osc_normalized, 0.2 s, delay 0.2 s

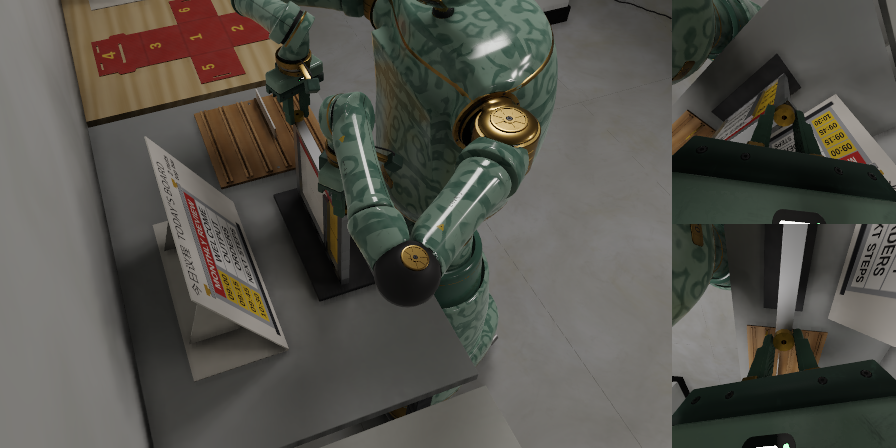R 307 -133 251, 0 0 -100, 94 33 0, 27. L 305 137 252, 1 -1 -100, 77 64 1, 27. Base. Camera 597 882 1155, -22 -60 -77, -94 35 0

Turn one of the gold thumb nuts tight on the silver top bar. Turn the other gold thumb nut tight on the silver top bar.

[-0.003, 0.002, -0.005, 0.001, 0.003, -0.104, 1.00, 0.000, 0.000, 0.000, 0.000, 0.000, 0.000, 1.00, 0.000, 0.000, 0.000]
